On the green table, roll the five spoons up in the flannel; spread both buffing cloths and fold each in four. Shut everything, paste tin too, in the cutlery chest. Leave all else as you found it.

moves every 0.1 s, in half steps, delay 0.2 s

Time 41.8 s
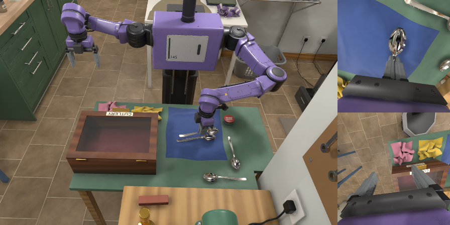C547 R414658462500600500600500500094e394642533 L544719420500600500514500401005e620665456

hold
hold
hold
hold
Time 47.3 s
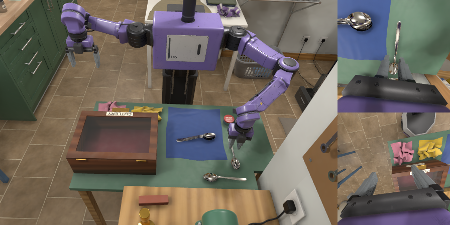C547 R414658462500600500600500500094e394642533 L581719401500600500600500495026e635657465

hold
hold
L500506500
L500514500
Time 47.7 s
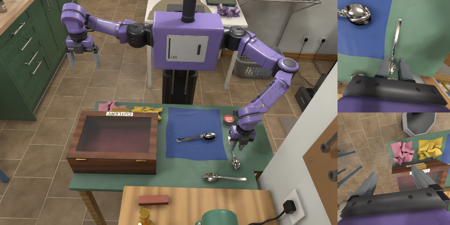C547 R414658462500600500600500500094e394642533 L582720401500600500600500500026e635658465

L502528499
L501538497498498501497
L501542497
L501540497497498499500
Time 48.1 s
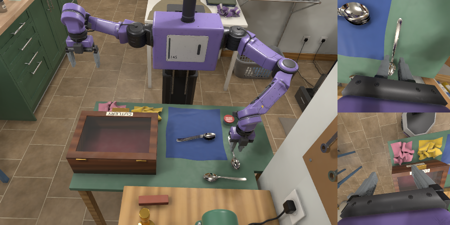C547 R414658462500600500600500500094e394642533 L582723400500600500600500500024e635659465

L501534497
L501526497
L499516498500498500500
hold
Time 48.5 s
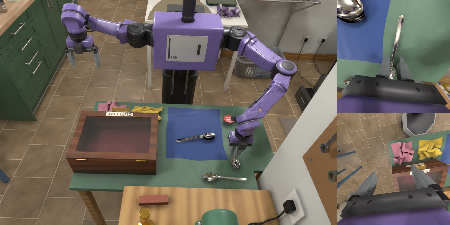C547 R414658462500600500600500500094e394642533 L582729400500600499600500501023e634661465

hold
hold
hold
L500500500500500500476
hold
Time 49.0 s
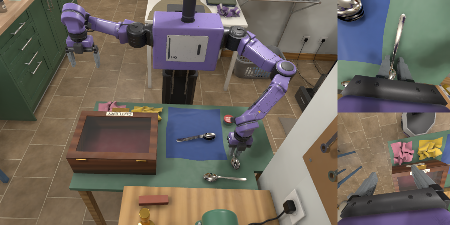C547 R414658462500600500600500500094e394642533 L582730400500600500600500502023e634661465

hold
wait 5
L501484502
L499464503e504492502
L499442506
